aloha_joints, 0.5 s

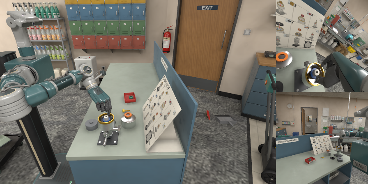R joints 100 59 -93 119 58 -98 96, 525 -239 185, 3 -2 -100, 77 -63 3, 19, tips 15 23 124, 15 71 125, 6 43 74, -9 40 64, -21 39 58. Torso joints 691. Base. Camera 699 -909 648, 0 89 -46, 100 0 -1
[1.744, 1.025, -1.627, 2.078, 1.016, -1.704, 1.678, 0.20, 0.015, 0.023, 0.124, 0.015, 0.071, 0.125, 0.006, 0.043, 0.074, -0.009, 0.040, 0.064, -0.021, 0.039, 0.058, 0.691, 0.000, 0.000, 0.000]

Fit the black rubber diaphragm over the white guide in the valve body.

[1.758, 1.023, -1.612, 2.072, 1.034, -1.719, 1.662, 0.30, 0.015, 0.014, 0.126, 0.015, 0.082, 0.127, 0.006, 0.043, 0.074, -0.009, 0.040, 0.066, -0.021, 0.039, 0.059, 0.691, 0.000, 0.000, 0.000]
